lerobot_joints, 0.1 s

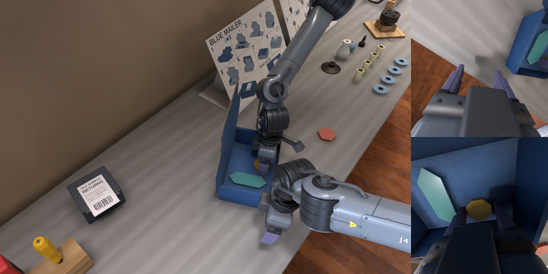R joints 27 10 -85 57 -38 -42 113, 288 -44 806, 0 0 -100, -1 -100 0, 65. L joints -22 24 -20 102 -28 -65 54, 255 218 911, 9 0 -100, -1 -100 0, 70. Torso joints 717. Base. Camera 321 584 1625, 16 -64 -75, -97 -24 -1
{"right_j1.pos": 26.6, "right_j2.pos": 10.1, "right_j3.pos": -85.4, "right_j4.pos": 56.9, "right_j5.pos": -38.2, "right_j6.pos": -42.5, "right_j7.pos": 113.1, "right_grip.pos": 70, "left_j1.pos": -21.9, "left_j2.pos": 24.4, "left_j3.pos": -19.8, "left_j4.pos": 102.3, "left_j5.pos": -27.8, "left_j6.pos": -65.5, "left_j7.pos": 54.5, "left_grip.pos": 74, "t1.pos": 717.2, "forward.pos": 0.0, "left.pos": 0.0, "turn_left.pos": 0.0}

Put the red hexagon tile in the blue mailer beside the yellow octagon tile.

{"right_j1.pos": 26.7, "right_j2.pos": 11.6, "right_j3.pos": -84.3, "right_j4.pos": 60.3, "right_j5.pos": -40.0, "right_j6.pos": -44.3, "right_j7.pos": 114.4, "right_grip.pos": 70, "left_j1.pos": -21.9, "left_j2.pos": 24.4, "left_j3.pos": -19.9, "left_j4.pos": 102.3, "left_j5.pos": -27.7, "left_j6.pos": -65.4, "left_j7.pos": 54.4, "left_grip.pos": 74, "t1.pos": 717.3, "forward.pos": 0.0, "left.pos": 0.0, "turn_left.pos": 0.0}
